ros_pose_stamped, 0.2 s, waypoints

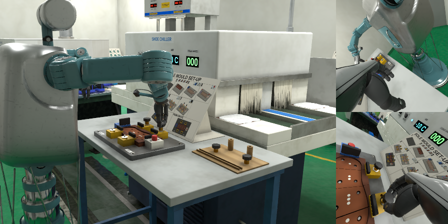R 481 -161 84, 0 0 -100, 77 64 -1, 23, tips 14 28 123, 24 67 125, 7 65 125. L 316 321 153, 0 0 -100, 18 98 0, 64, tips 15 -7 124, 21 -87 126, 4 -86 125. Base. Camera -230 -1279 442, 54 81 -23, 83 -55 1
right_pose: {position: {x: 0.4807, y: -0.1613, z: 0.0836}, orientation: {x: -0.425, y: -0.905, z: 0.002, w: 0.001}}
right_gripper: {position: 0.0232}
right_thumb: {thumb_x: 0.0144, thumb_y: 0.0279, thumb_z: 0.1234}
right_index: {index_x: 0.0241, index_y: 0.0669, index_z: 0.1249}
right_middle: {middle_x: 0.0067, middle_y: 0.0653, middle_z: 0.1245}
left_pose: {position: {x: 0.3156, y: 0.3207, z: 0.1526}, orientation: {x: -0.088, y: -0.996, z: 0.001, w: 0.001}}
left_gripper: {position: 0.0644}
left_thumb: {thumb_x: 0.0150, thumb_y: -0.0069, thumb_z: 0.1244}
left_index: {index_x: 0.0211, index_y: -0.0866, index_z: 0.1257}
left_middle: {middle_x: 0.0039, middle_y: -0.0861, middle_z: 0.1252}
base: {forward: 0.0000, left: 0.0000, turn_left: 0.000}

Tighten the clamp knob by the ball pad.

right_pose: {position: {x: 0.4792, y: -0.1608, z: 0.0837}, orientation: {x: -0.593, y: -0.805, z: 0.002, w: 0.002}}
right_gripper: {position: 0.0090}
right_thumb: {thumb_x: 0.0178, thumb_y: 0.0428, thumb_z: 0.1189}
right_index: {index_x: 0.0224, index_y: 0.0570, index_z: 0.1222}
right_middle: {middle_x: 0.0064, middle_y: 0.0578, middle_z: 0.1218}
left_pose: {position: {x: 0.3152, y: 0.3208, z: 0.1530}, orientation: {x: -0.088, y: -0.996, z: 0.001, w: 0.001}}
left_gripper: {position: 0.0646}
left_thumb: {thumb_x: 0.0151, thumb_y: -0.0069, thumb_z: 0.1244}
left_index: {index_x: 0.0212, index_y: -0.0870, index_z: 0.1258}
left_middle: {middle_x: 0.0039, middle_y: -0.0857, middle_z: 0.1253}
base: {forward: -0.0002, left: 0.0001, turn_left: 0.000}
